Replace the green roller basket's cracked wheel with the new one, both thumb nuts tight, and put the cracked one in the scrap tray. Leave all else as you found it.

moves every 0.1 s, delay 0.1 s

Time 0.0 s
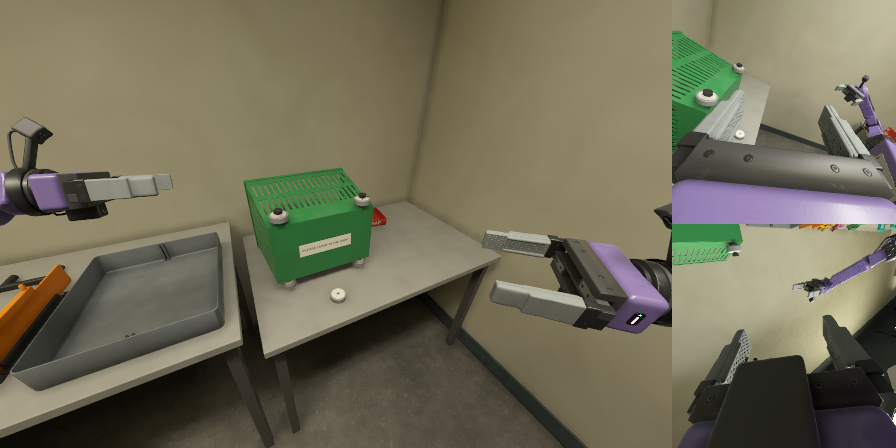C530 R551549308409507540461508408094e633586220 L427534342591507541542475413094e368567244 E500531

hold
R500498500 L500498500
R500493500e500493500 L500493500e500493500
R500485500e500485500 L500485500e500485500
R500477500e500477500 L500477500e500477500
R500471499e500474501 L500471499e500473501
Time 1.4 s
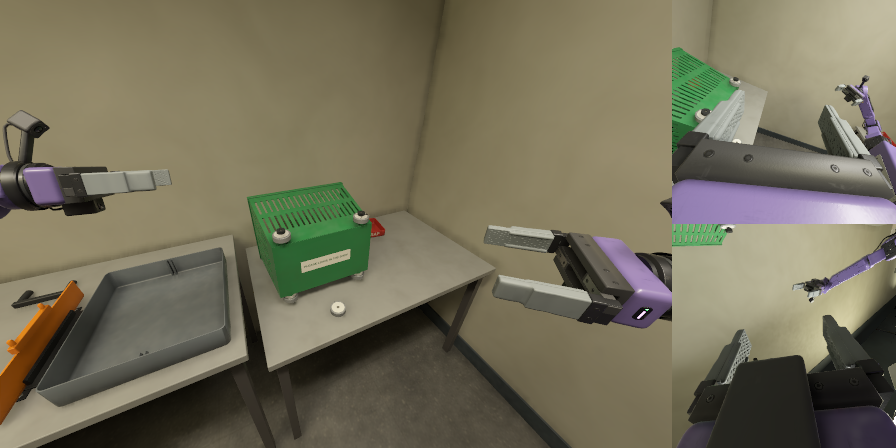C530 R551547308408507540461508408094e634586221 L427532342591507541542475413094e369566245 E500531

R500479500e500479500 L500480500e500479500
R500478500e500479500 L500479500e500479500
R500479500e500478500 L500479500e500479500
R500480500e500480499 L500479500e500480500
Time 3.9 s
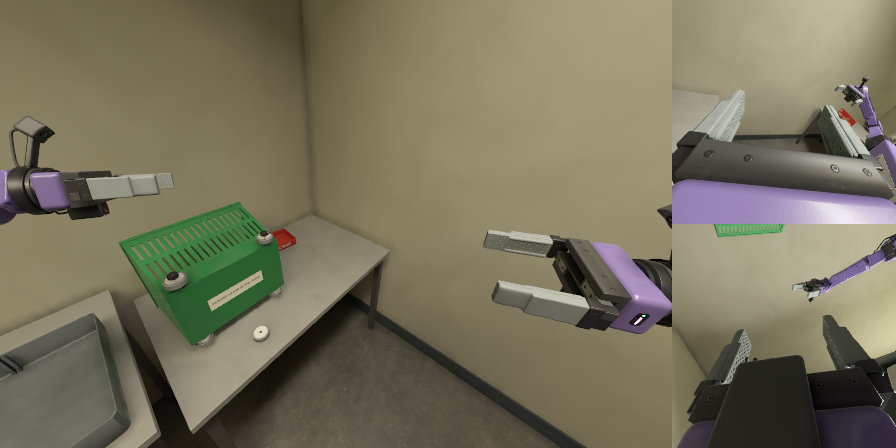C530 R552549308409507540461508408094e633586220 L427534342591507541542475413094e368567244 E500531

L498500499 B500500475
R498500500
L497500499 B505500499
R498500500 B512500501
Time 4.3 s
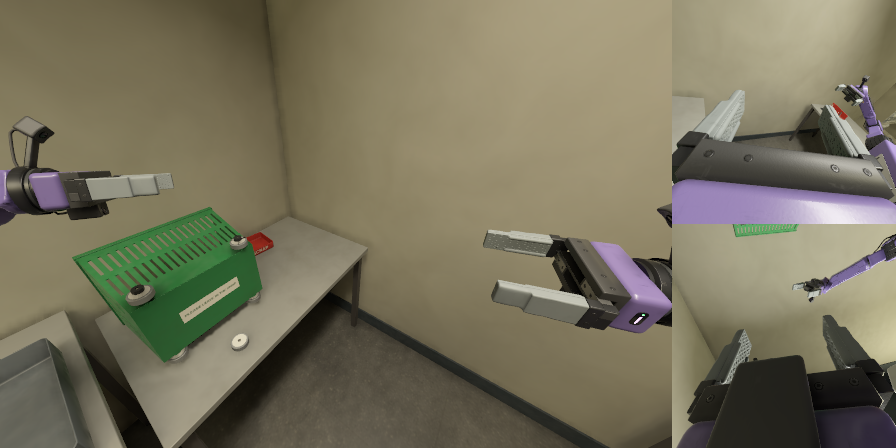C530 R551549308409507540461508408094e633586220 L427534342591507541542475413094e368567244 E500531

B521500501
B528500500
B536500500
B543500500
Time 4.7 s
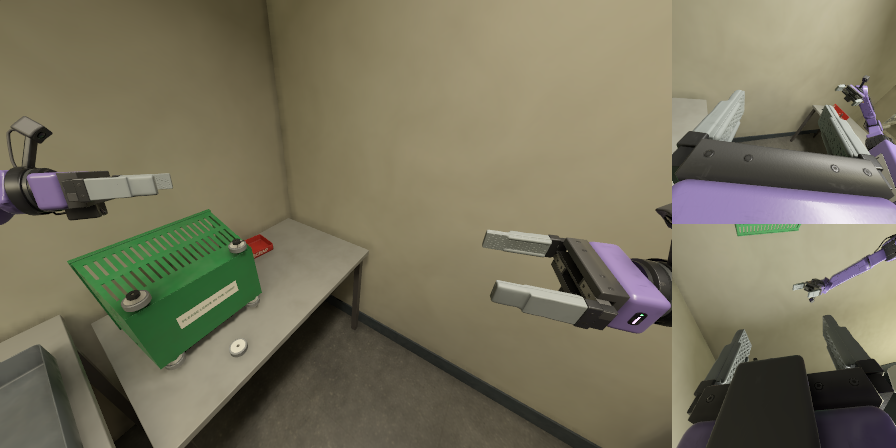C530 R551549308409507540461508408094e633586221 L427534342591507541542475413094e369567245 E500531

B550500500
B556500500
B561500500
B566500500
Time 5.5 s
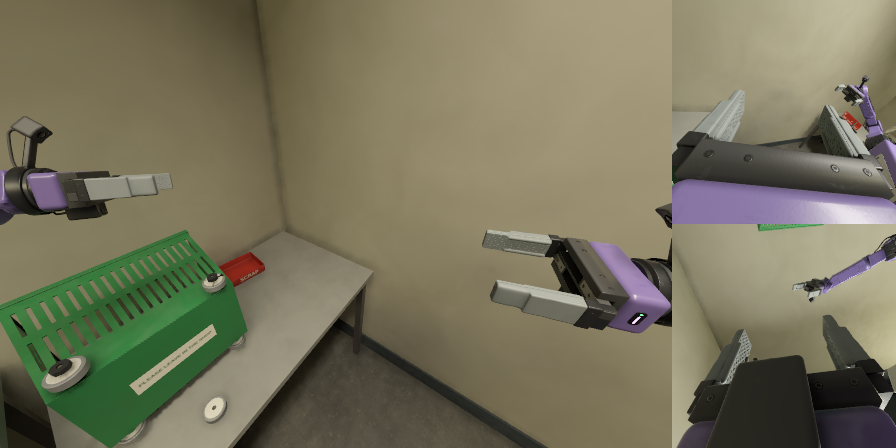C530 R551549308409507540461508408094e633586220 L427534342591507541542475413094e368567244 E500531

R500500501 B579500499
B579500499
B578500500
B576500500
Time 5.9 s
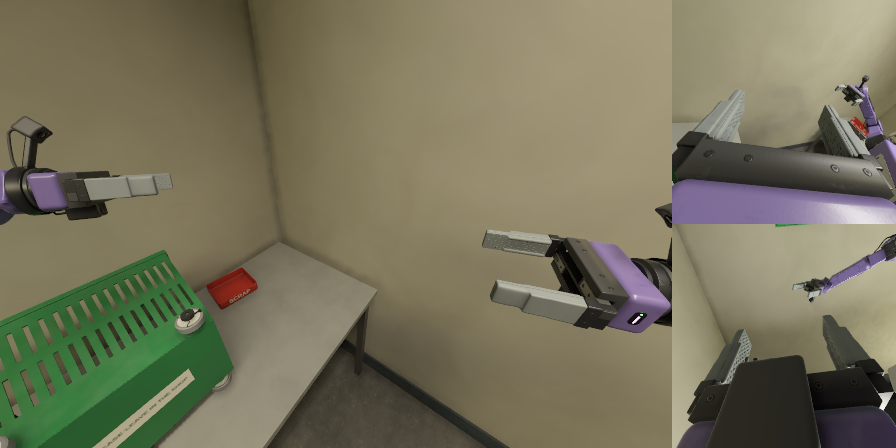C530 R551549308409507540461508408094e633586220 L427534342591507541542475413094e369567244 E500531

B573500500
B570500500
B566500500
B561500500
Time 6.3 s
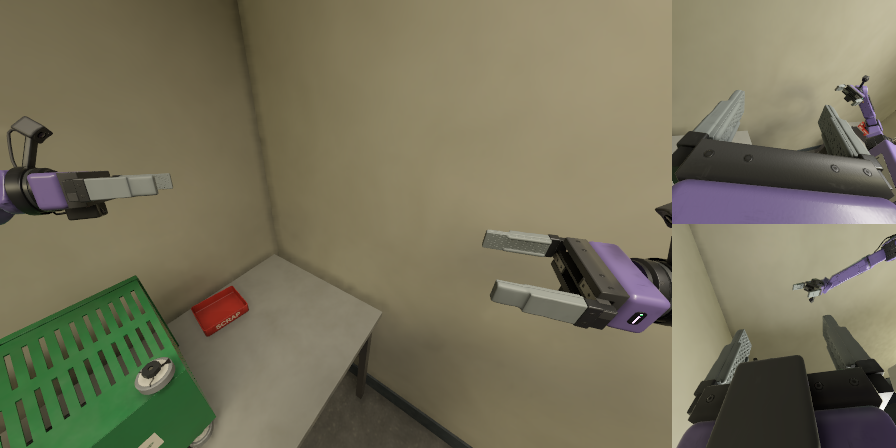C530 R551549308409507540461508408094e633586220 L427534342591507541542475413094e369567244 E500531

B555500500
B549500500
B542500500
B535500499
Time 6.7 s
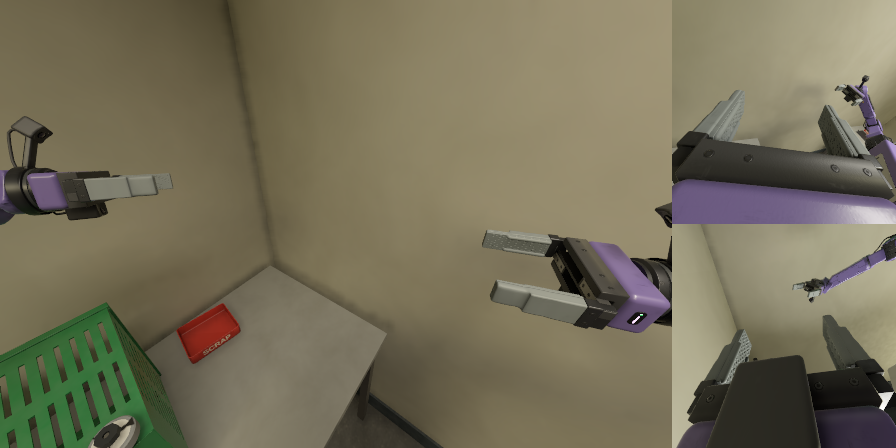C530 R551549308408507540461508408094e633586219 L427534342591507541542475413094e369567244 E500531

B528500500
B520500500
B512500500
B504500501
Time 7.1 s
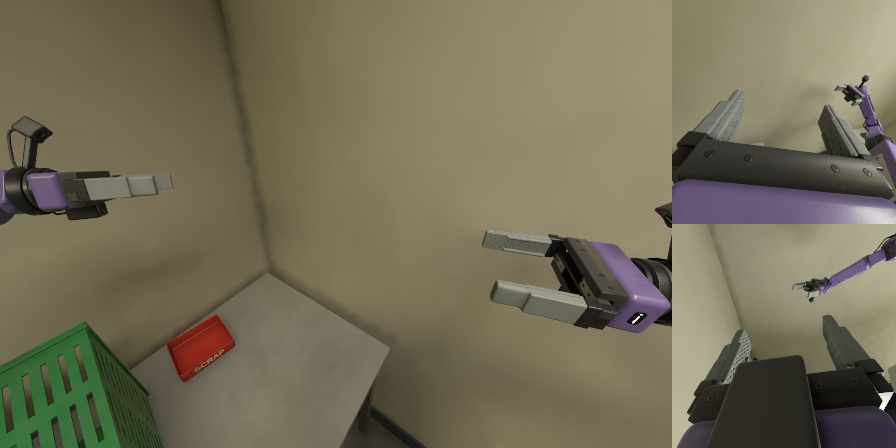C530 R551549308408507540461508408094e633586219 L427534342591507541542475413094e369567244 E500531

B500500507
B499500516
B500500527
R498500502 L498501501 B500500537
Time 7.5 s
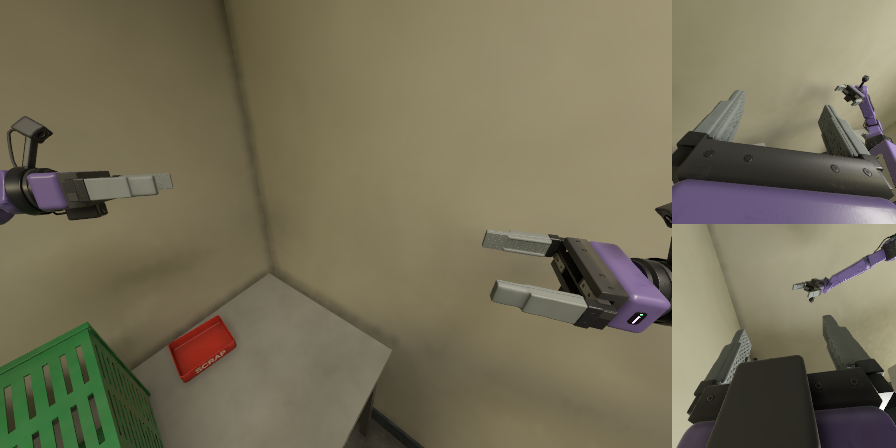C530 R551549308408507540461508408094e633586220 L427534342591507541542475412094e368567245 E500531

L498501501 B500500547
L498500499 B500500556
B500500563
B500500570
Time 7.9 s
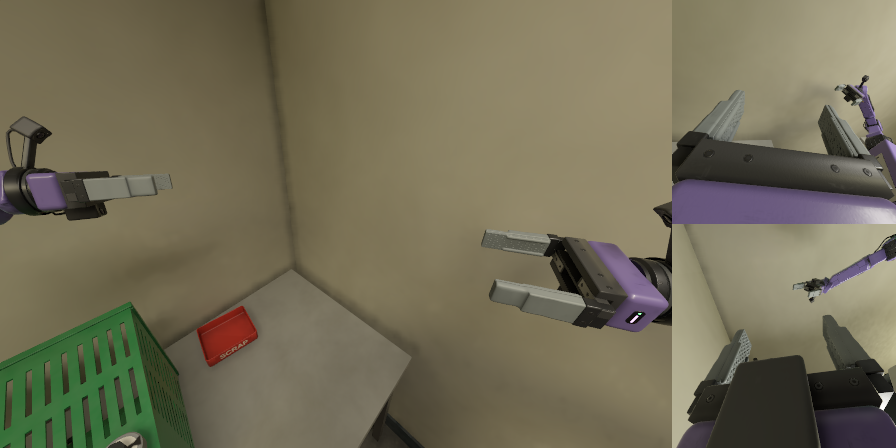C530 R551549308409507540461508408094e633586220 L426534342591507541542475413094e368567244 E500531

B500500575
L499500500 B500500581
R499500500 B500500584
B500500588
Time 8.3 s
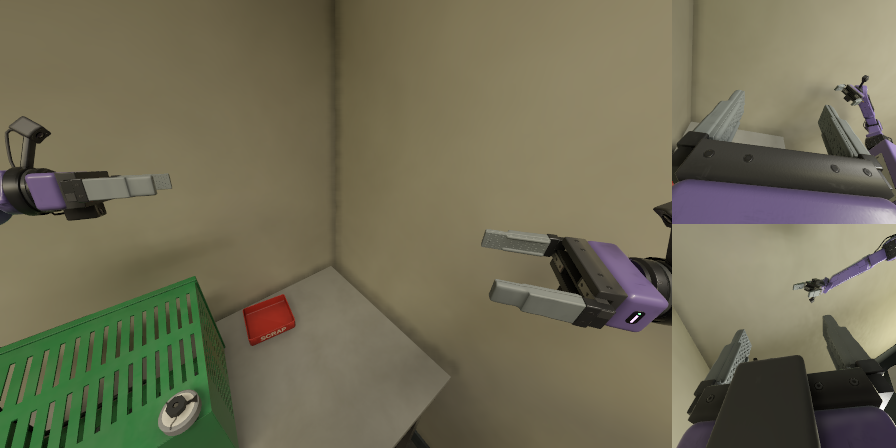C530 R551549308409507540461508408094e633586220 L426534342591507541542475413094e368567244 E500531

B500500589
B500500590
R500500500 B500500588
B500500586
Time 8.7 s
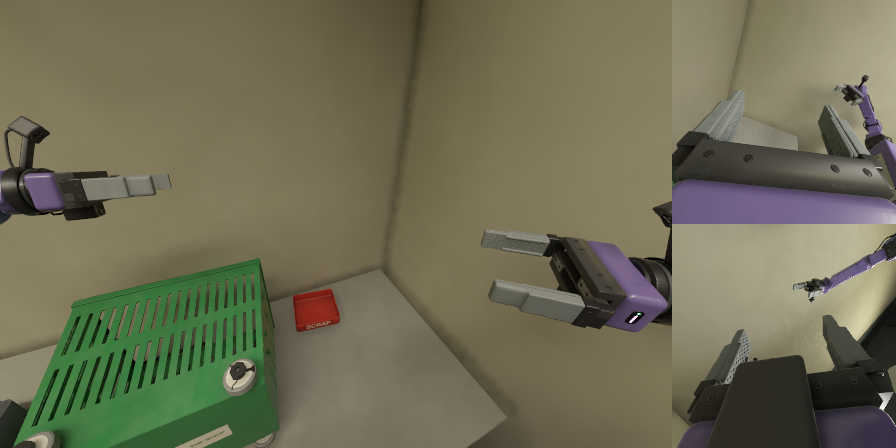C530 R551549308408507540461508408094e634586220 L426534341591507541542475413094e369567244 E500531

B500500582
B500500578
B500500572
B500500566
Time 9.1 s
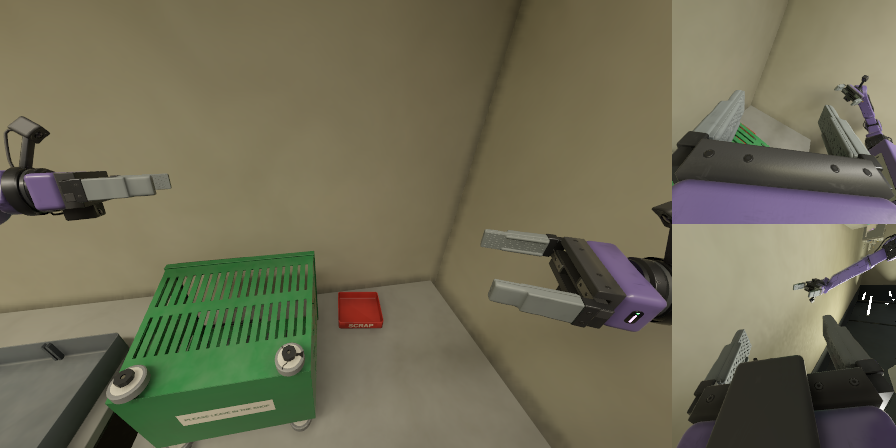C530 R551549309408507540461508408094e634586220 L426534341591507541542475413094e369567244 E500531

L501500500 B500500558
B500500550
R501500499 B500500540
L502500500 B500500531
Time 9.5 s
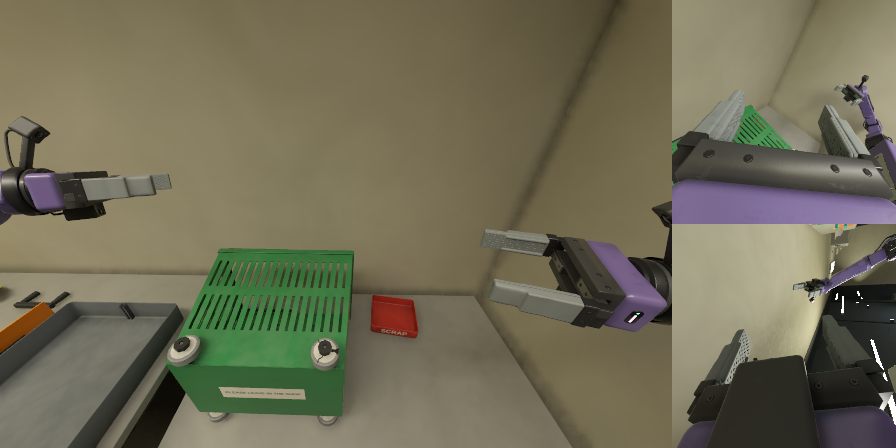C530 R551549309408507540461508408094e634586220 L426534341591507541542475413094e369567244 E500531

B500500521
R502500500 B500500511
R502500500 L501499501
hold
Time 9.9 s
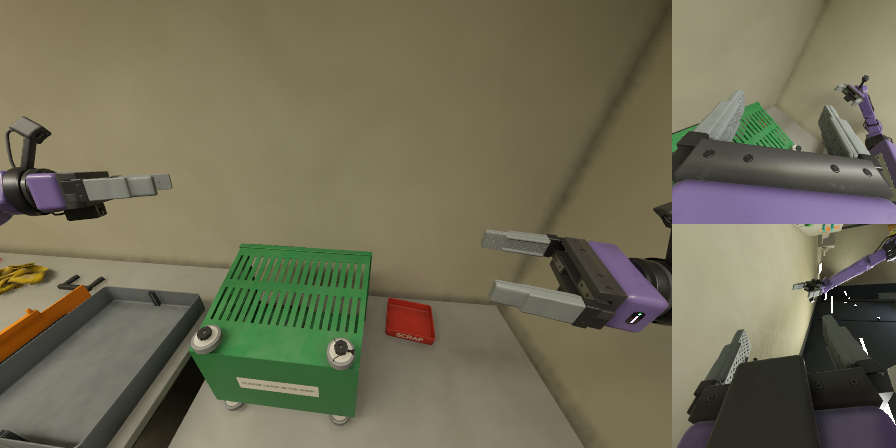C530 R551549308408507540461508408094e634586220 L427534342591507541542475413094e369567244 E500531

L501500501
hold
hold
hold
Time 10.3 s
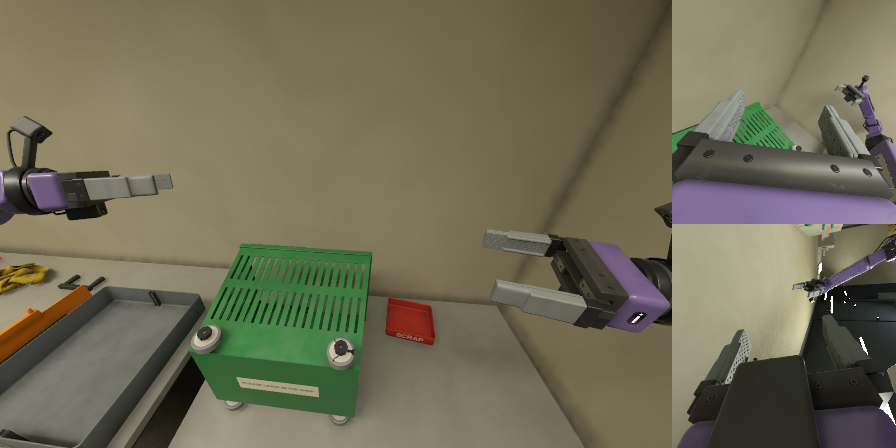C530 R551549308408507540461508408094e633586220 L427534342591507541542475413094e368567244 E500531

hold
E501504
E508524
E518555
E528585
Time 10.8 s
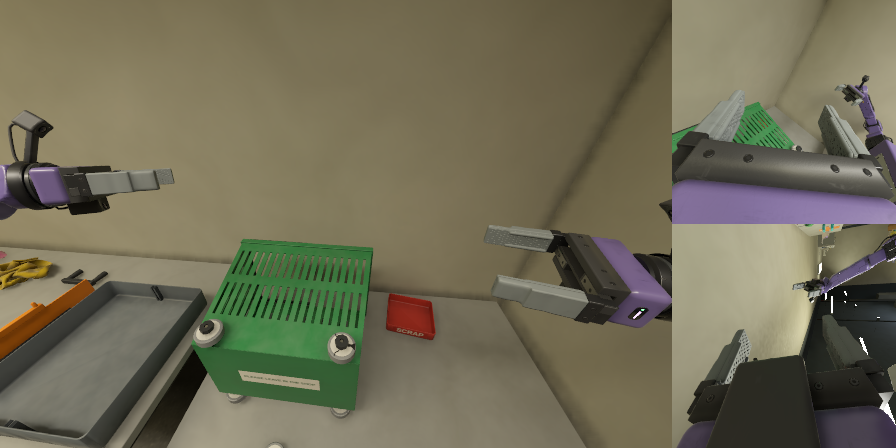C532 R552548308409507541460508409094e633585219 L428533343591507540541475412094e369566246 E500533

E534601
E532596
E523569
hold
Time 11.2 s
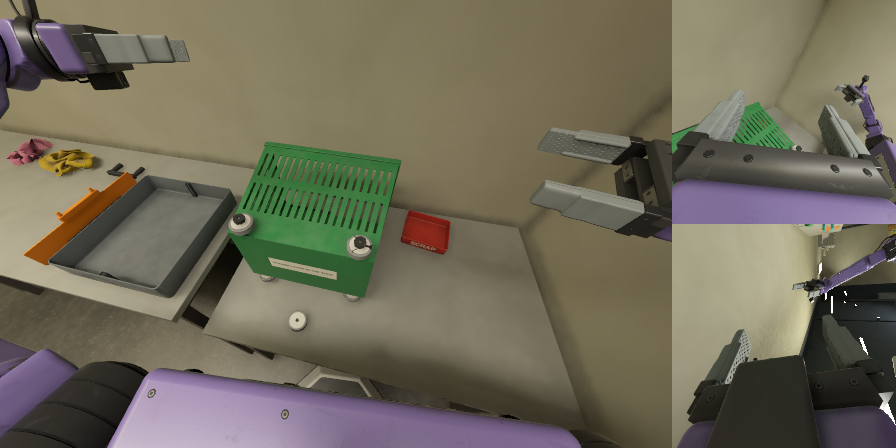C554 R562540305415507552448508415094e631577206 L444525355596507528529475408094e372558267 E508554

hold
hold
hold
hold
hold
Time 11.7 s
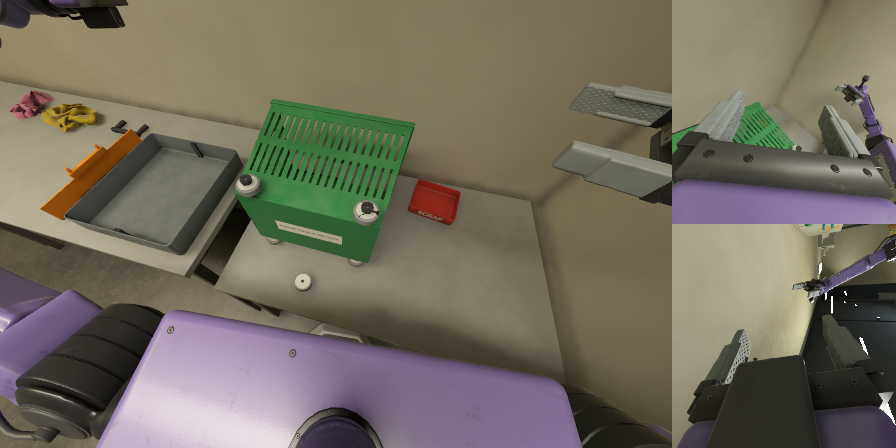C559 R564539304417507555446508416094e630576203 L447524359597507525526475407094e373557272 E509560

R500505499503496495500
R500510498505492490500
R501515498508488485500
R501516498508487484500
R501516498509487483500
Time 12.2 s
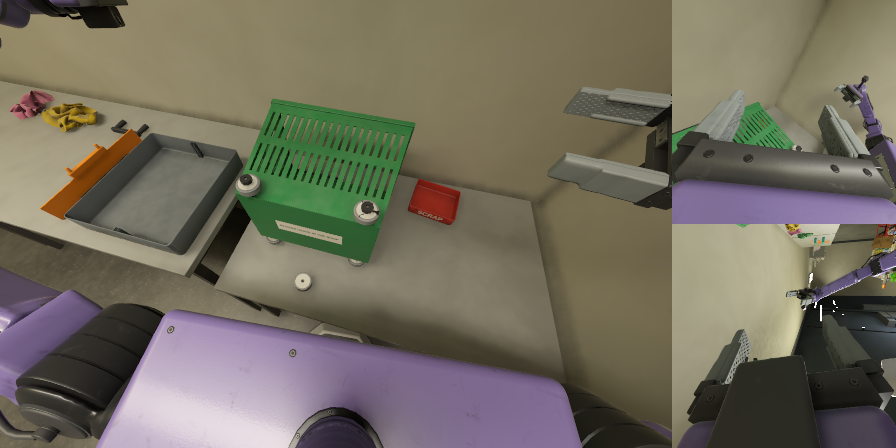C559 R564541304414512549453517413094e631575205 L447524359597507525526475407094e373557272 E509560

R501516498509487483500
R501516498509487483500
R502517498508487483500
R502517498508488483500
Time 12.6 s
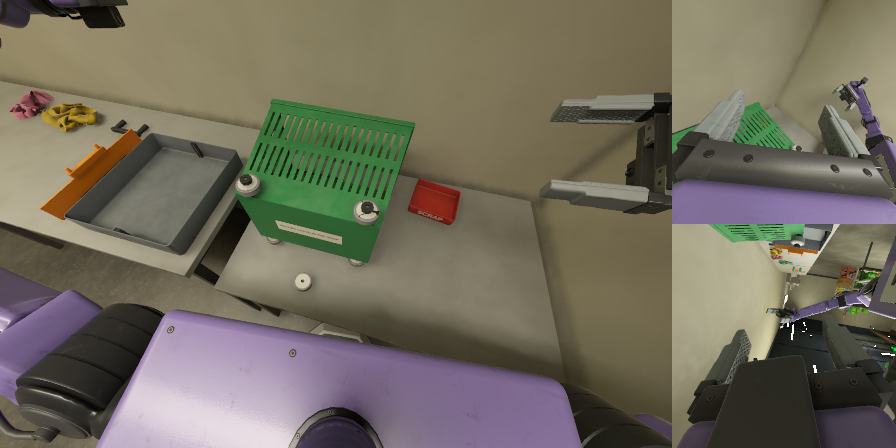C559 R565547303411526537473535410094e633573211 L447524359597507525526475407094e373557272 E509560

R503517498508488483500
R503517498509487483500
R503517498509487483500
R502517498509487483500
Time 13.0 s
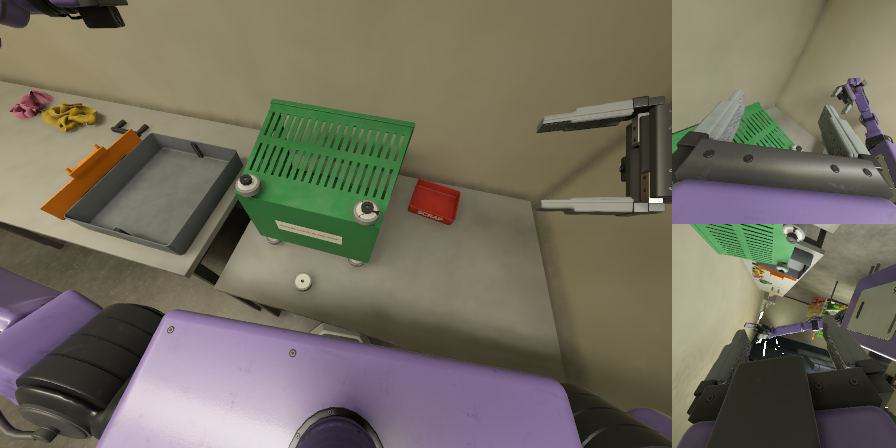C559 R566553302413541527495547412094e634570216 L447524359597507525526475407094e373557272 E509560

R503517499508487483500
R503517499508487483500
R504517499508487483500
R504516499509488483500
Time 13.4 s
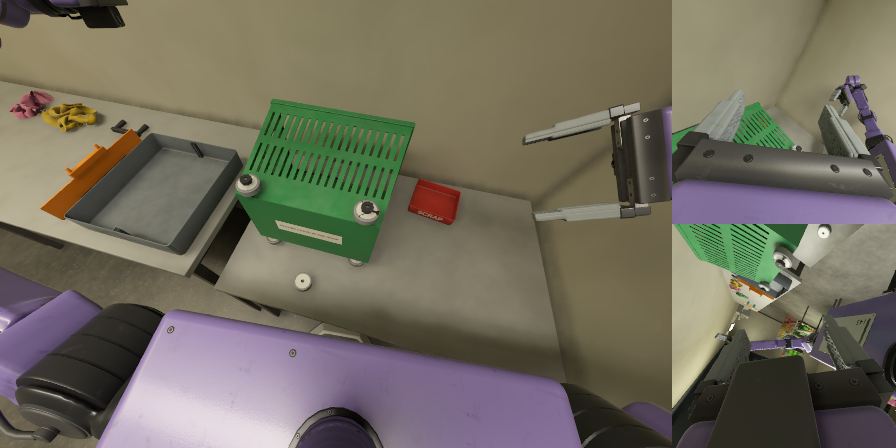C559 R567559302419556518520555419094e634568221 L447524359597507525526475407094e373557272 E509560

R504516499509487483500
R504516499509487483500
R504516499508487483500
R505516500508488483500
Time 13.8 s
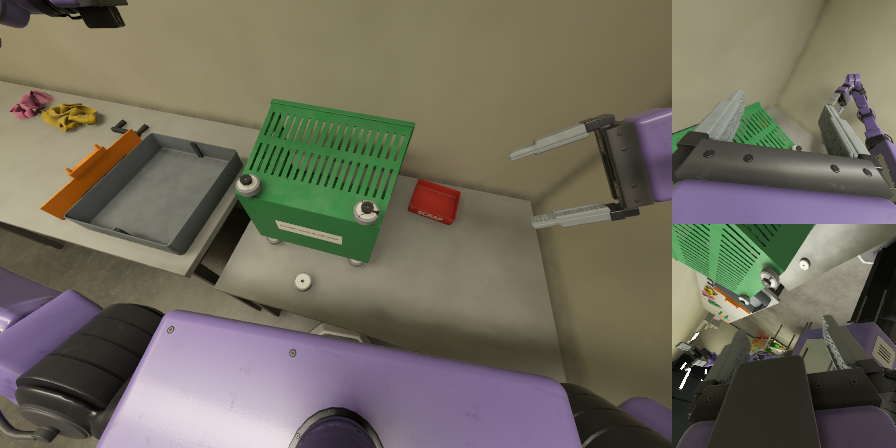C559 R568565301430570513544556430094e634566225 L447524359597507525526475407094e373557272 E509560

R505516500509488483497
R505516500509487483500
R505516500509487483500
R505516500508487483500
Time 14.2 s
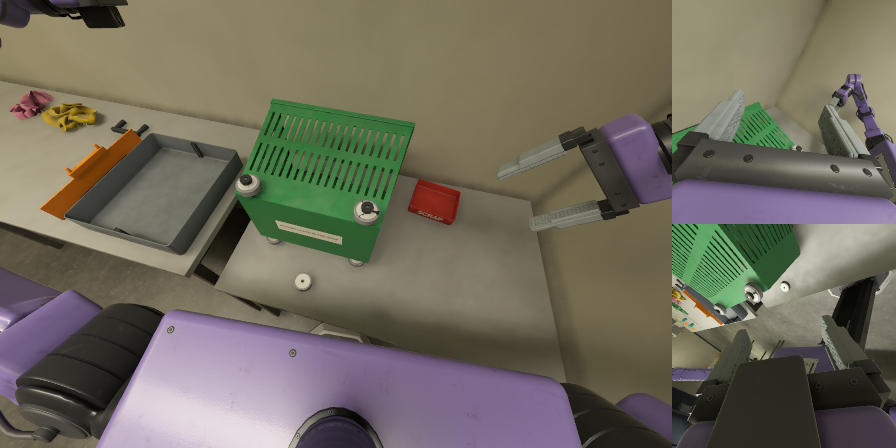C559 R570571301444582512565552444091e634564228 L447524359597507525526475407094e373557272 E509560

R505515501508487484500
R505515501508487484500
R505515501509487483500
R505515501509488483500
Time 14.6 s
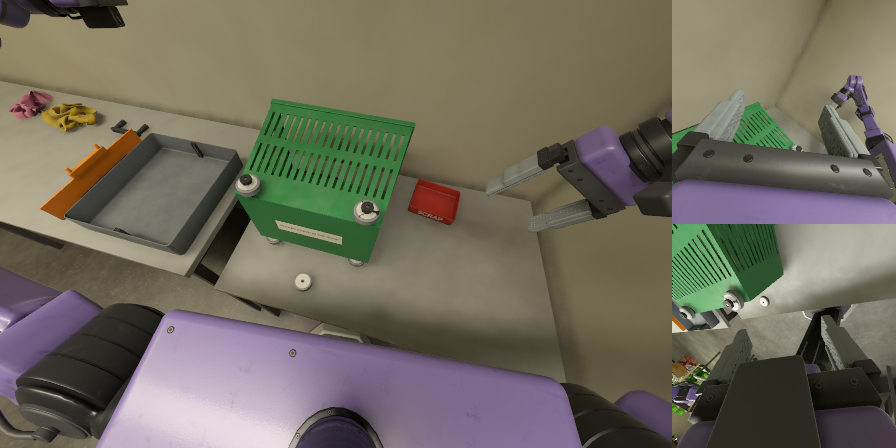C559 R572576302460591512582542461091e634563230 L447524359597507525526475407094e373557272 E509560

R505514501509488483500
R506514501509487483500
R506514501509487483500
R506514502508487483500
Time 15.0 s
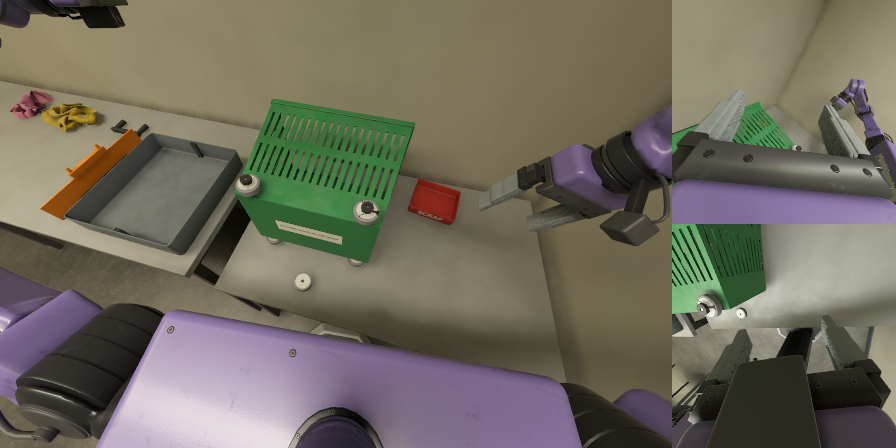C559 R573582302477596518594526479091e634562231 L447524359597507525526475407094e373557272 E509560

R505513502508488484500
R504512502508488485500
R503510501507490487500
R503506501505493491500
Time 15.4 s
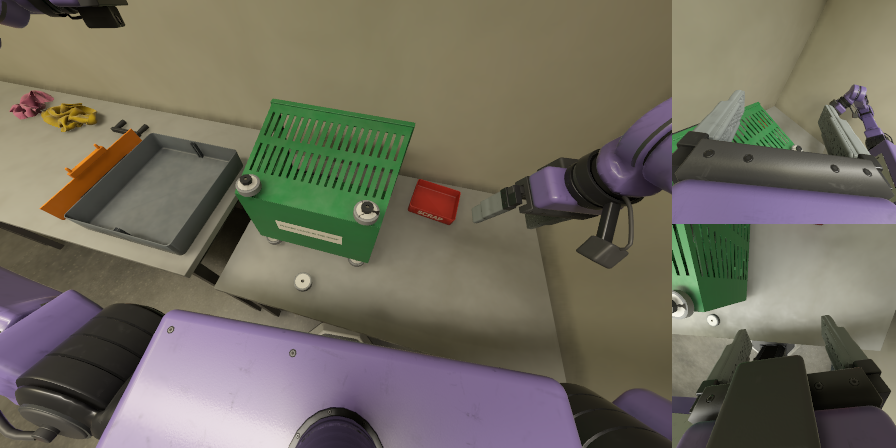C559 R575587303493596526600508496091e634562232 L447524359597507525526475407094e373557272 E509560

hold
hold
R500500500
hold
hold
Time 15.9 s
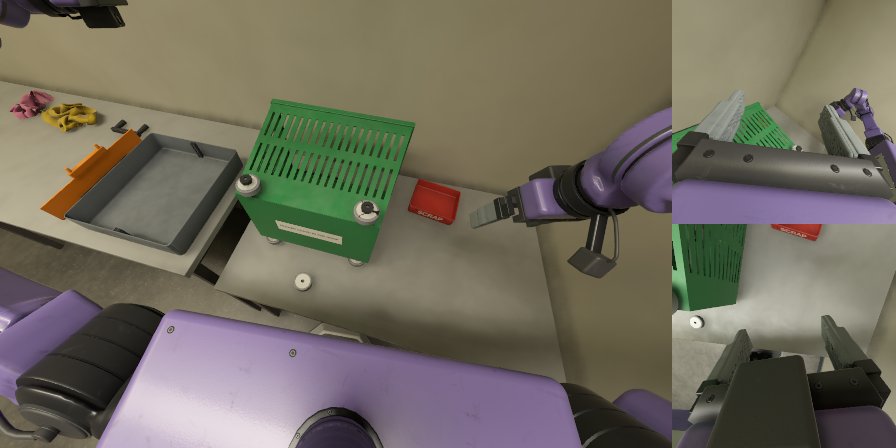C559 R576588303499596530600500502091e634563231 L447524359597507525526475407094e373557272 E509560

L503500499501501501500
L510501498503502504500
L522502497506504508500
L535504494510506513500
L547507491513509517500
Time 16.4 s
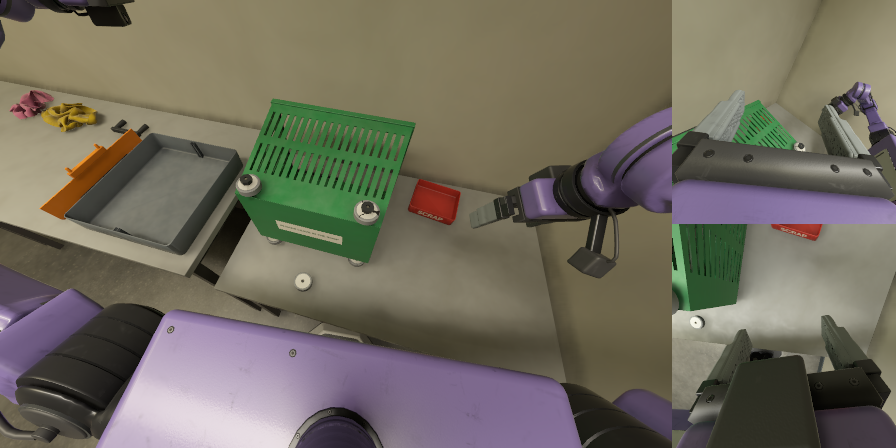C559 R576588303499596529600500502091e634563231 L452524358597511522524481405094e374555273 E509560

L557511488517513522500
L565516484520516525500e526457517
L570523480523519528500e533452517
L573530476524522530500e539450515
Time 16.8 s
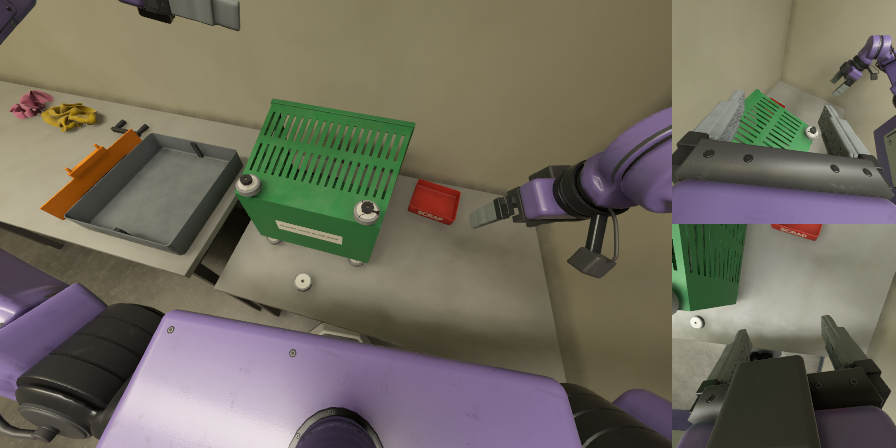C559 R576588303499596529600500502091e634563231 L472529353593534512510507401094e381544279 E509560

L572538472525525532500e546451515
L569545469525528532500e552453513
L562552468525531533500e557456510
L554557467523533532500e561459507
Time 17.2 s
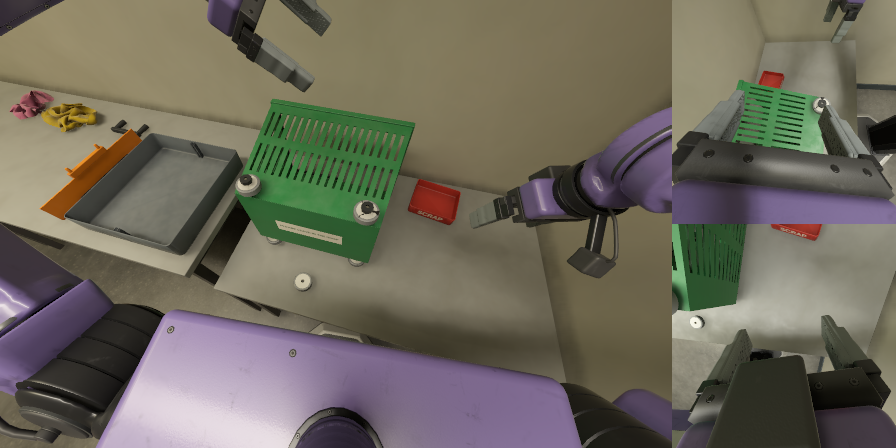C559 R576588303499596529600500502091e634563232 L497542343576565500471533410094e396526284 E509560

L545559467521534532500e564464503
L536560469519534531500e565470500
L527559472516533529500e564476497
L519556475513531527500e560482494
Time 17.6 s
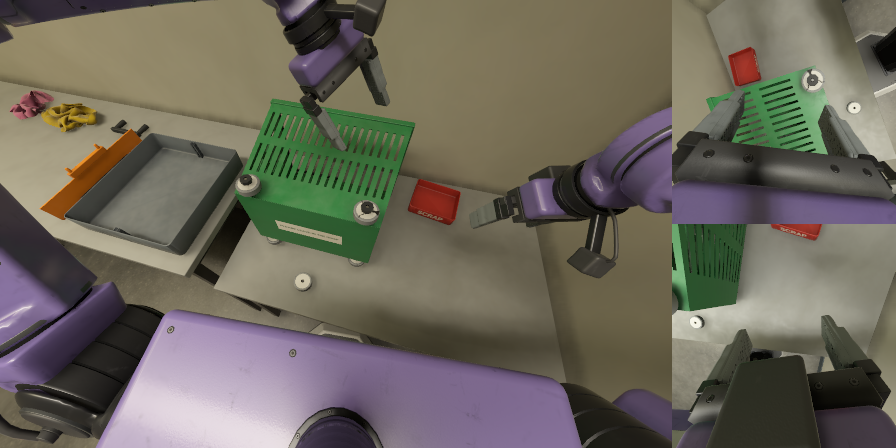C559 R576588303499596529600500502091e634563232 L513563332543590495426533441094e418513286 E509560

L512551478510529525500e555487493
L506544481508525522500e548492492
L502536485506521519500e541495492
L500529489504517515500e532497493
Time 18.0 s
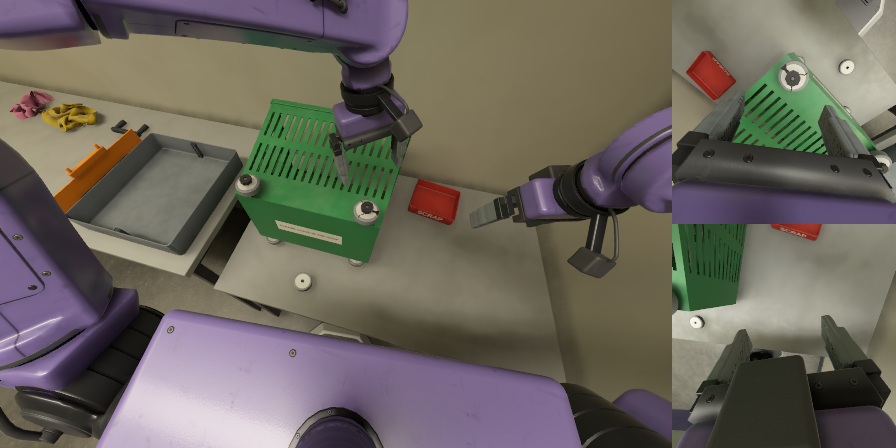C559 R576588303499596529600500502091e634563232 L517581324513599497404512475094e438508284 E509560

L499520493503512510500e523498495
L499512496502507506500
L499505498
L499501499500501501500
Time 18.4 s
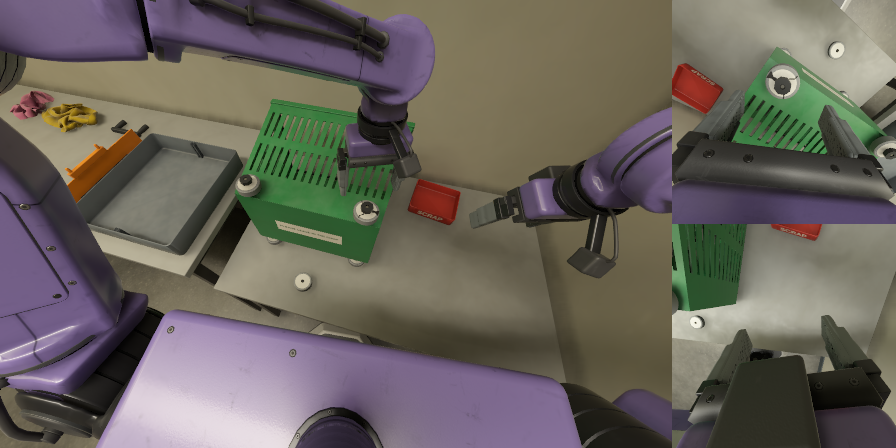C559 R576588303499596529600500502091e634563232 L517588322500600500401500489094e448507282 E509560

hold
hold
L500500500500503500484
L500500500500522500500
L500500500500543500500
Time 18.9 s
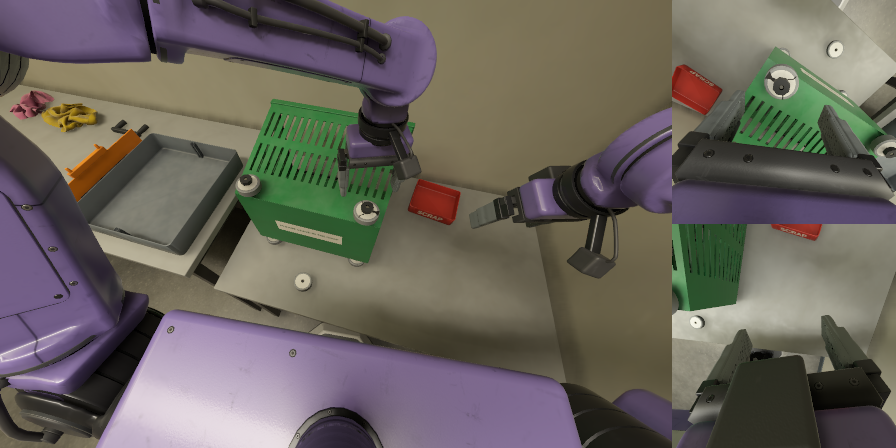C559 R576588303499596529600500502091e634563231 L517588322500600500400500490080e448507282 E509560

L500500500500558500500e481515527
R499500500 L500500500500563500500
L500500500500564500500
L500500500500564500500e484521527
